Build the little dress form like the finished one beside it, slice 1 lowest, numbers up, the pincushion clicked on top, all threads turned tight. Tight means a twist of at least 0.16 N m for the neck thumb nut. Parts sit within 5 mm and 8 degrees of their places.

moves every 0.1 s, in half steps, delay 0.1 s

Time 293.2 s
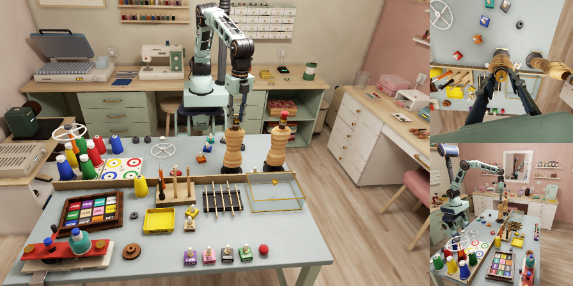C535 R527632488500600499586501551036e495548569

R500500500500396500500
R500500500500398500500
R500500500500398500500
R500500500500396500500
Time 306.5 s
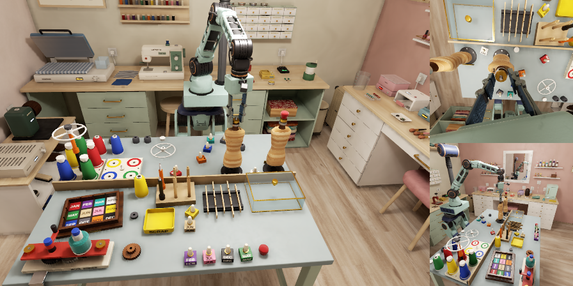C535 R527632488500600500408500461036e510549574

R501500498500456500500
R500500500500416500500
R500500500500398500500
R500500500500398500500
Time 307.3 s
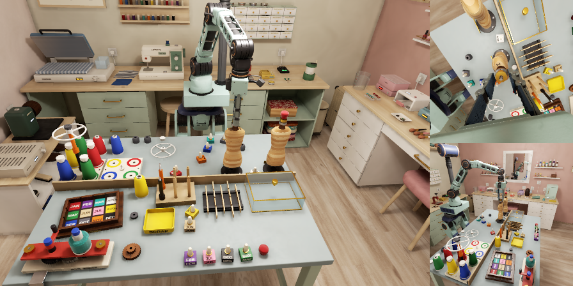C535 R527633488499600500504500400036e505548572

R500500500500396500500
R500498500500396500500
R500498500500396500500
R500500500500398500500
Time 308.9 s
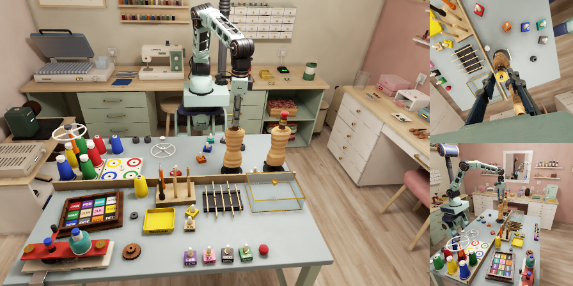C535 R527632488500600500496500600036e491549567

R498500499500440500500
R498500499500480500500
hold
hold
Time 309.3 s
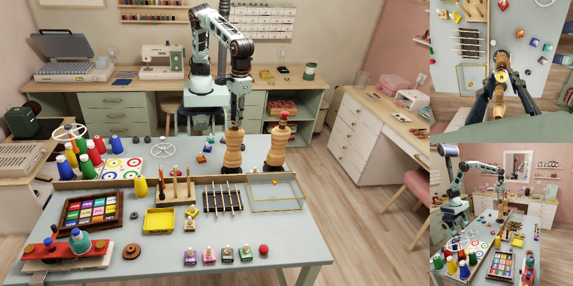C535 R527632488500600500460500592036e489550566

R502500501500502500483
hold
R500500500500500500500
hold
hold
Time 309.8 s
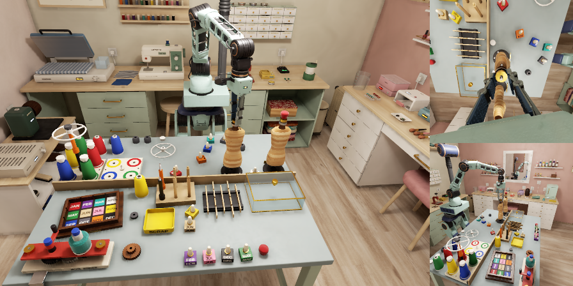C535 R527632488500600500460500592029e489550566

hold
R500500500500508500500
R500500500500546500500
R500500500500586500500
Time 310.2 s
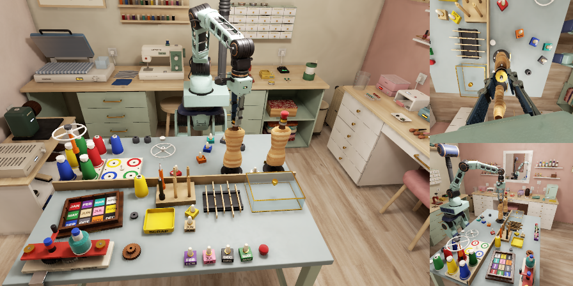C535 R527632488500600500462500593028e489550566

R500500500500602500500
R500500500500608500500
R500500500500610500500
R501500498500606500500
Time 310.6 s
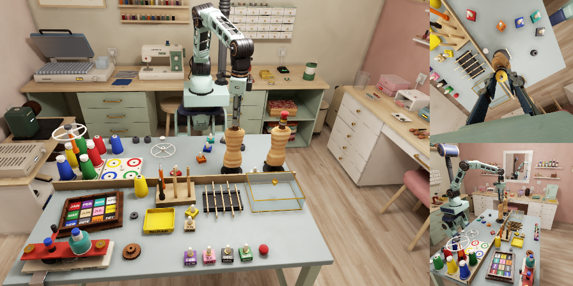C535 R527632488500600500533500594028e492549568

R501500498500606500500e512500503
R501500498500606500500
R501500498500606500500
R501500498500610500500
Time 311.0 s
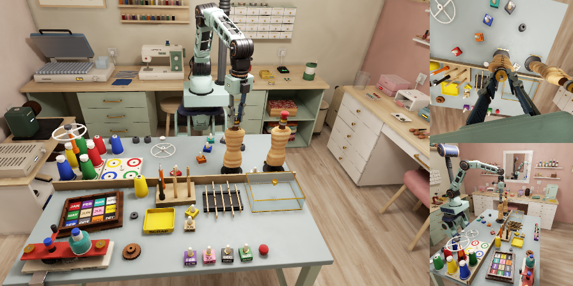C535 R527632488500600500591500542028e496548569

R501500498499606502500
R501500498499608502500
R500500500500606500500
R498500499500608500500
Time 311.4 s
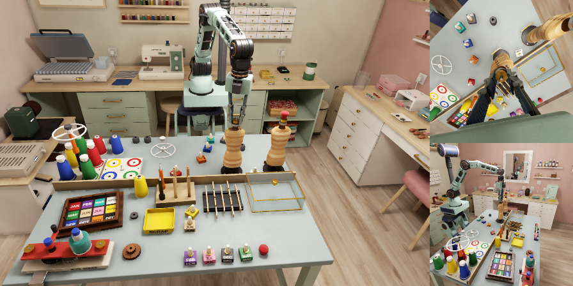C535 R527632488500600500592500462028e500548571

R500500500500606500500
R500500500500604500500
R500500500500592500500
R500500500502576501500
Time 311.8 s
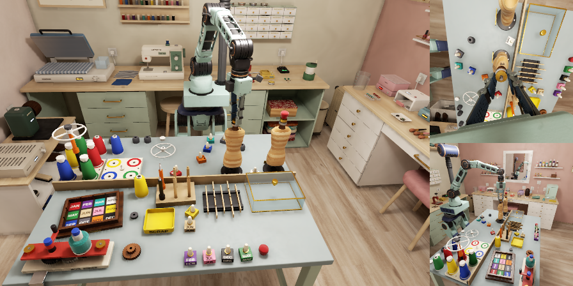C535 R527632488500600500537500407028e503548572

R500500500502568501500
R500500500499568502500
R500498500499568502500
R500498500500566500500
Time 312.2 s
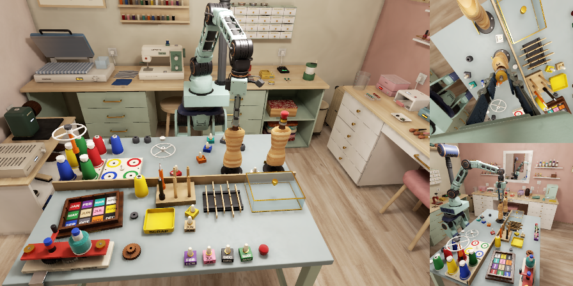C535 R527633488500600500483500401029e506548572

R500498500500566500500
R498500499500562500490
R500500500500540500500
hold
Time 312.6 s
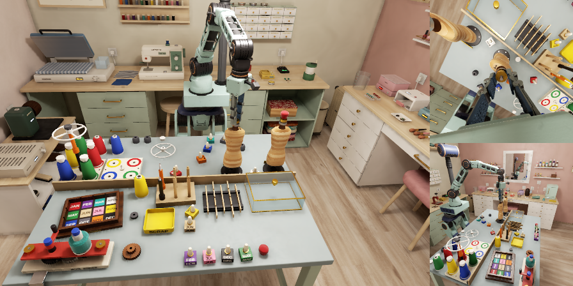C535 R527633488500600500440500420029e508549573

R500498500500504500500
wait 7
R500498500500502500515
hold
hold
hold
hold
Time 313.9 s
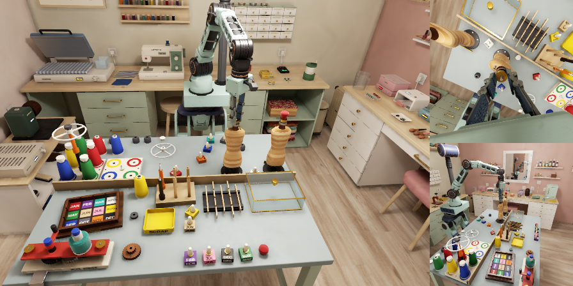C535 R527633488500600500435500424028e509549573

hold
hold
hold
R500486500
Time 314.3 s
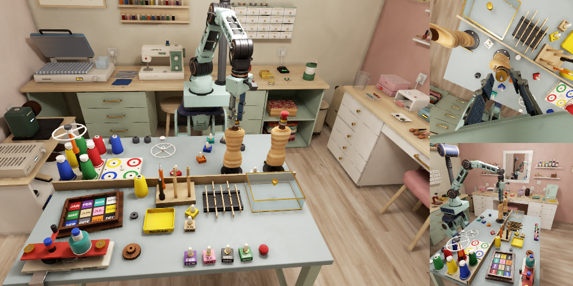C535 R527632488500600500435500424043e509549573

R500462500
R511440502500498500500
R531428507500496500500
R556428512500492500500
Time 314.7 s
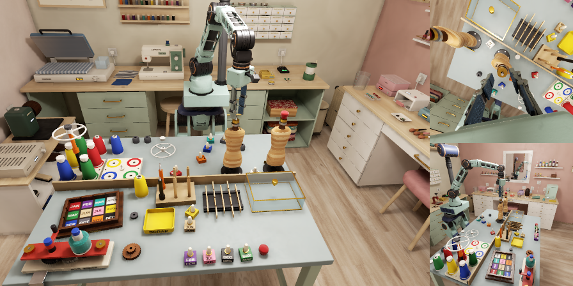C535 R528623488500600500435500424044e508548574

R573438515499488502500
R571452514500488500500
R555466510500492500500
R532480506500496500500
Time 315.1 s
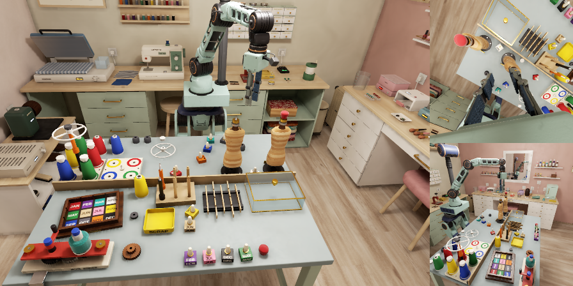C535 R543610491500600499441499419044e513549574

R515492502
hold
hold
hold
hold
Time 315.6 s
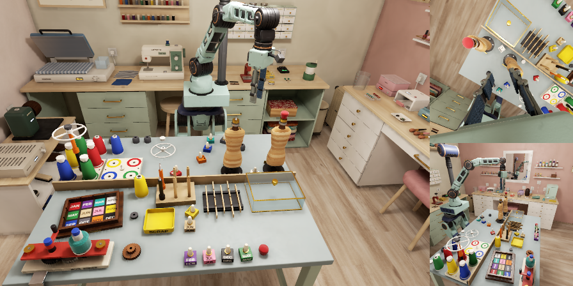C535 R546608492499600499442499418044e514550573

hold
hold
R500502500
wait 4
B500503500
B499507500
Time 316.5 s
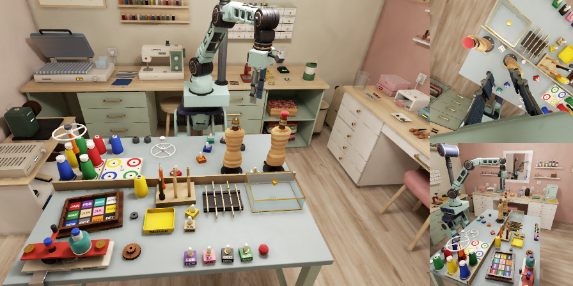C535 R546609492500600499442499418044e514550573

B497511500
B496514500
B495518500
B495521500
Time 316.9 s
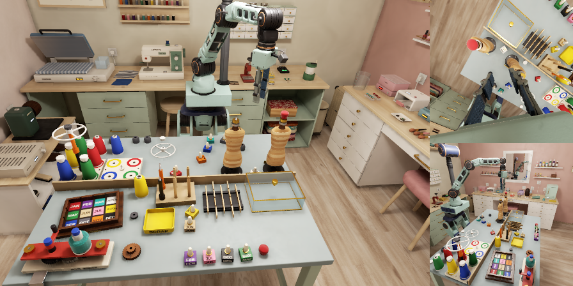C535 R550609493500600499442499418044e519550575

B494523500
B493526500
B493529500
B492532500
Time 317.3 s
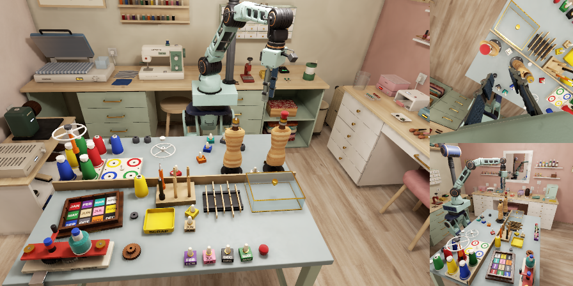C535 R560609496500600499442499418044e528550578

B492532500
B491534500
B491536500
B491537500
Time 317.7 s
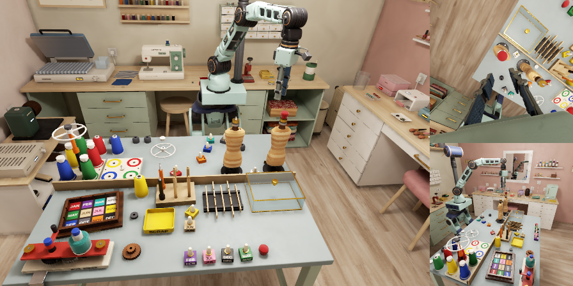C535 R574609501500600499442499418044e543550583

B491537500
R498500499 B490538500
B490538500
B490538500
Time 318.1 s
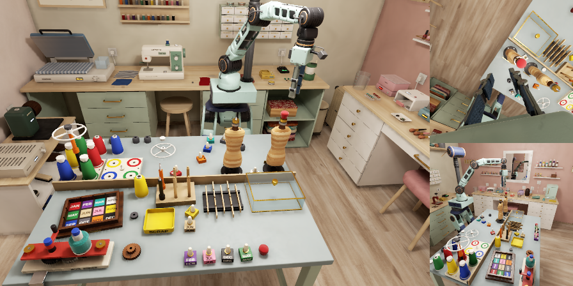C535 R590609507500600499442499418044e559550589

B490538500
B491536500
B492534500
B492534500
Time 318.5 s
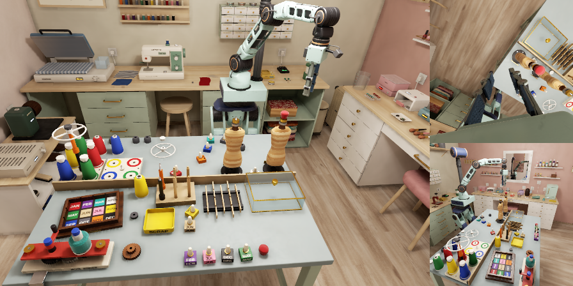C535 R607609513499600499442499418044e575550594

B492531500
B492529500
B493527500
B494524500
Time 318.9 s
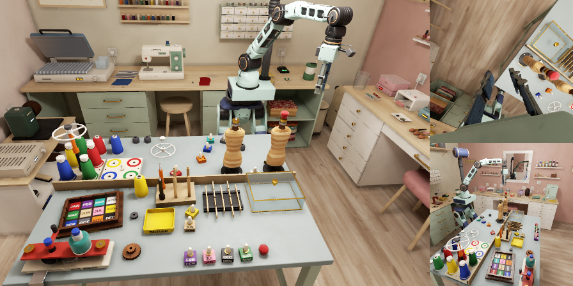C535 R620609517499600499442499418044e588550599

B495521500
B495517500
B496514500
B497512500
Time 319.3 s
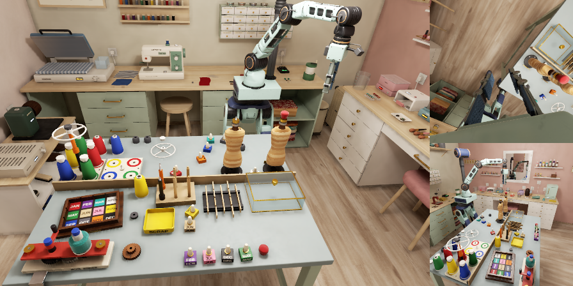C535 R629609520499600499442499418044e598550602

B498508500
B499504500
B500501499
B500502497
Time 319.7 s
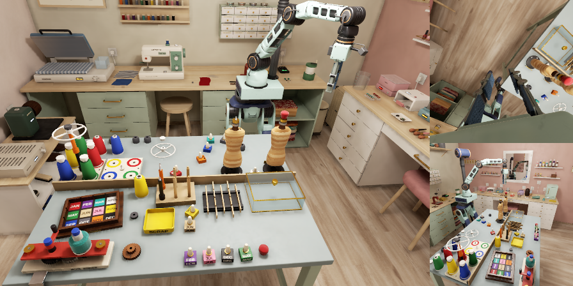C535 R633609522499600499442499418044e601550603

B500504493
B500507489
B500510486
B500512483
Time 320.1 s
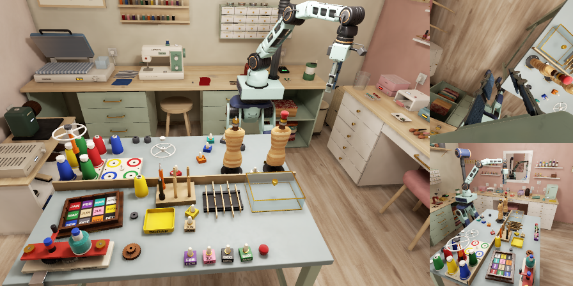C535 R632609521500600499441499419044e602550603

B500514479
B501516476
B501519472
B501521469
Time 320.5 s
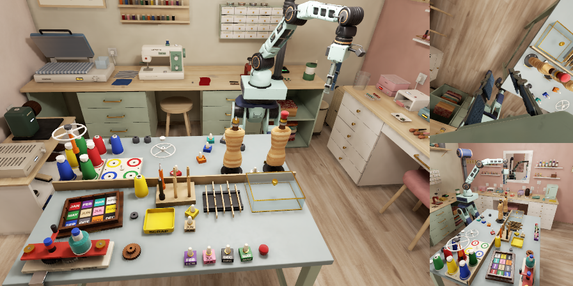C535 R629609518500600499436499423044e604550602

B500522466
B500523464
B501526460
B501529458
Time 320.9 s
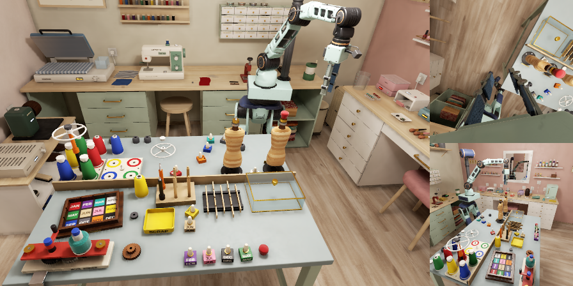C535 R624609513500600499428499430044e608550599

B501529456
B502531453
B502532452
B502534449
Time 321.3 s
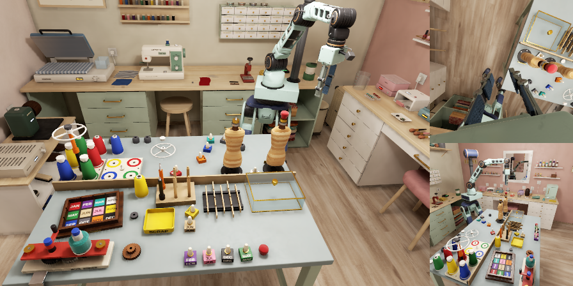C535 R617609508499600499420499441044e613550595

B501534447
B502536445
B502537445
B502538442
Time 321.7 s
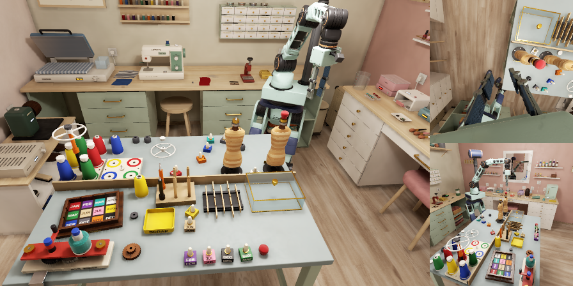C535 R608609502499600499411499454044e617550589

B502538441
B502539441
B502540441
B502540440
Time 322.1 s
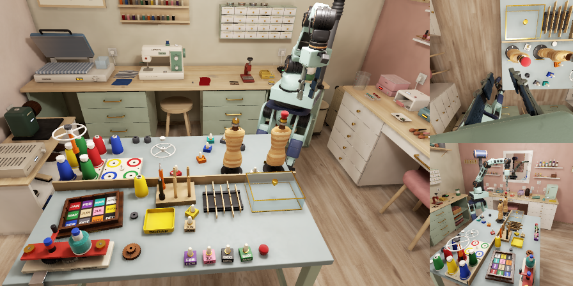C535 R596609499499600500404499471043e621550583

B502540439
B502540439
B502539440
B503540440
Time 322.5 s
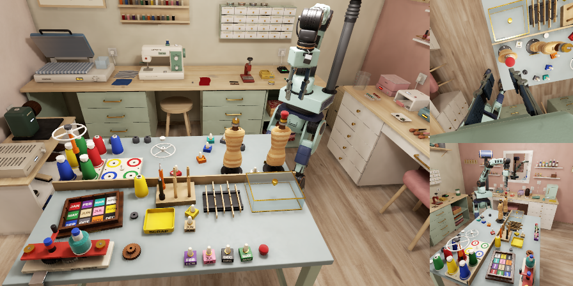C535 R584609497499600500401499489044e624550575

B503539442
B502538442
B501537443
B502537443
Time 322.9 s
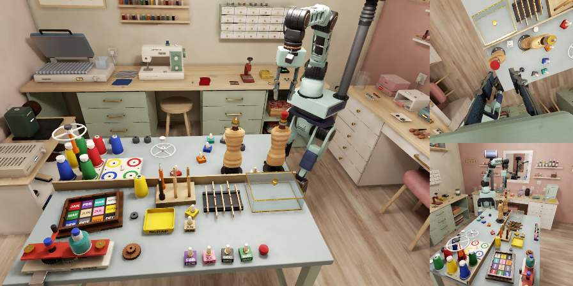C535 R572609497499600500400499507044e626550567

B502536445
B502535448
B501533450
B501532452
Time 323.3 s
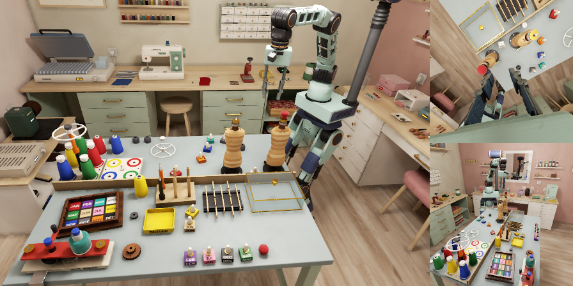C535 R561609500499600500403499524043e626550559

B501530454
B502529456
B501528458
B501526461
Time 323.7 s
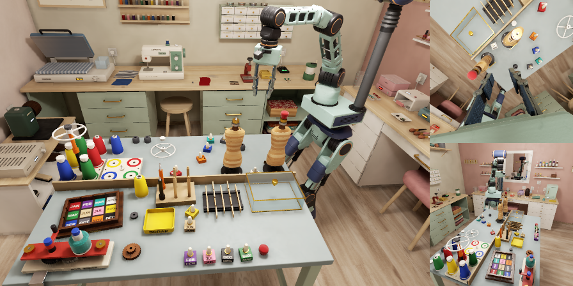C535 R552609503499600500407499538044e624550553

B501524463
B501522466
B500520469
B500518473
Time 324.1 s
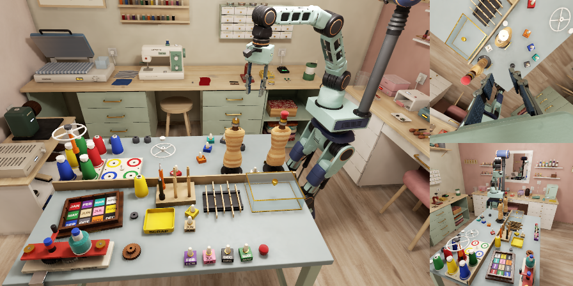C535 R545609507499600500412499548044e623550548

B500516476
B501514479
B501512482
B500509486
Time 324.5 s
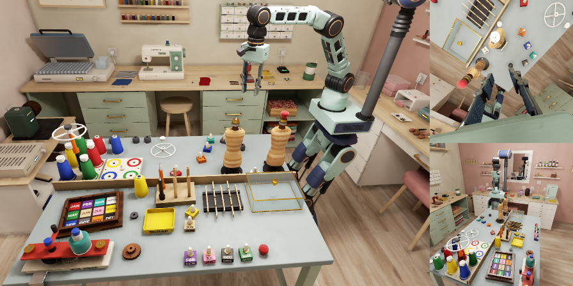C535 R541609510499600500416499555044e622550545

B500507490
B500505493
hold
B500501499
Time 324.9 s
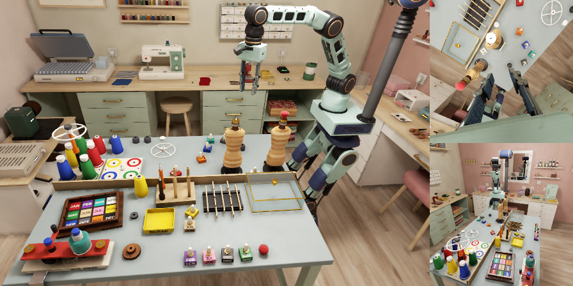C535 R539609511499600500418499557044e621550543

B501505500
B501510500
B502515500
B503519500
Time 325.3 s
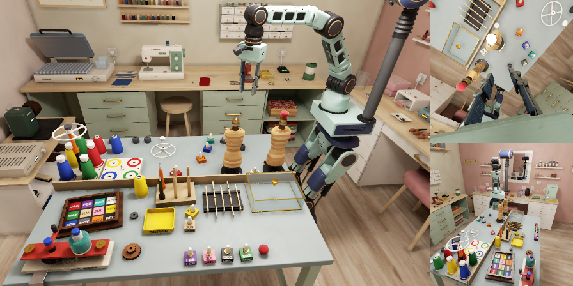C535 R539609509499600500418499558044e621550541

B504523500
B504526500
B504529500
B505532500
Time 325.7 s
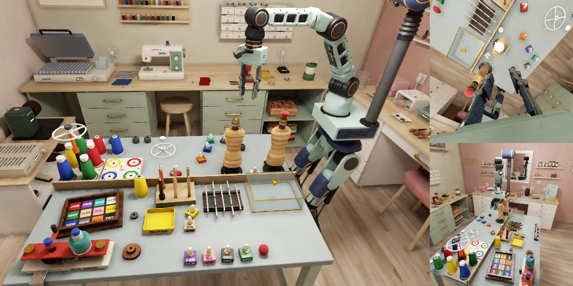C535 R538609500499600500418499558044e620550531

B506535500
B506535500
B505536500
B505538500
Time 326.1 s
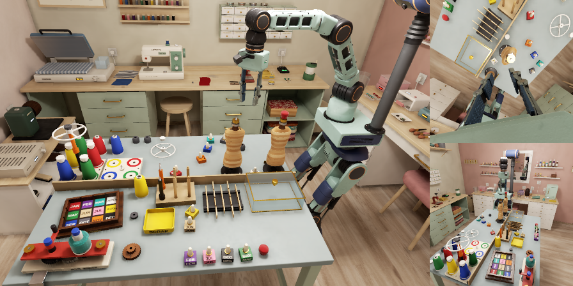C535 R537609485499600500418499557044e619550516

B506537500
B506535500
B505534500
B505533500
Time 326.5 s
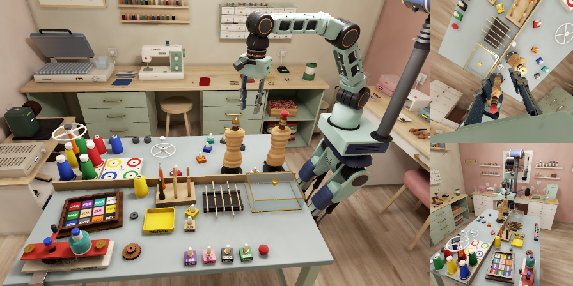C535 R536609468499600501418499557044e618550500

B505531500
B504527500
B503524500
B503520500
